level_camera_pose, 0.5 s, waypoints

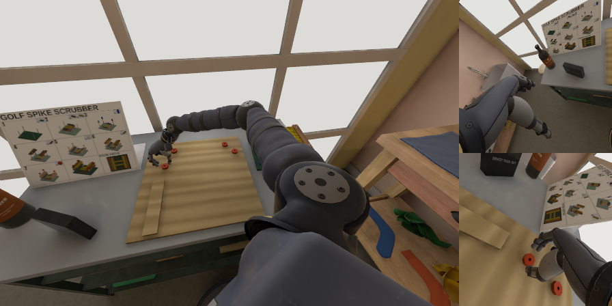R -317 551 496, 0 100 0, -100 0 -9, 41, tips 15 19 124, 24 75 125, 6 75 125, -10 40 66, -21 39 59. L -463 144 -108, 0 100 0, 79 0 -61, 96, tips 15 12 123, 21 -106 124, 4 -106 125, -13 -107 122, -28 -104 102. Base. Head -52 44. Camera 606, 0 70 71, 100 0 0
R421638374500600500400500491041t500500500i500500500m500500500r500500500l500500500 L384536223500600500579500439096t500500500i500500500m500500500r500500500l500500500 B500500500 E500500

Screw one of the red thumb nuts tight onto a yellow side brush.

R421645375500600500400500491040l500500499
